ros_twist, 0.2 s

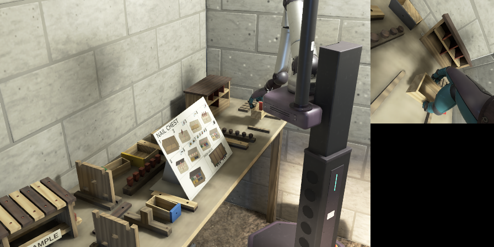R 402 -73 90, 12 -23 -97, 89 45 0, 54, tips 15 12 124, 23 80 125, 6 81 125, -10 43 56, -22 41 51. Base. Camera -1007 1295 930, 76 -49 -43, -55 -83 -3

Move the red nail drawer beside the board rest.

twist: {linear: {x: 0.000, y: 0.000, z: 0.000}, angular: {x: 0.00, y: 0.00, z: 0.00}}
gripper: {position: 0.039}
thumb: {thumb_x: 0.000, thumb_y: 0.000, thumb_z: 0.000}
index: {index_x: 0.000, index_y: 0.000, index_z: 0.000}
middle: {middle_x: 0.000, middle_y: 0.000, middle_z: 0.000}
ring: {ring_x: 0.000, ring_y: 0.000, ring_z: 0.000}
little: {little_x: 0.000, little_y: 0.000, little_z: 0.000}
cmd_vel: {linear: {x: 0.000, y: 0.000}, angular: {z: 0.00}}
